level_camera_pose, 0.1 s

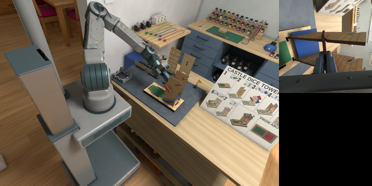R 239 598 705, 65 50 -58, 37 -87 -33, 5. Base. Camera 754, 6 71 70, 100 -9 0
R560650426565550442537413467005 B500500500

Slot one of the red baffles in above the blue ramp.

R561650425565550442537413467000
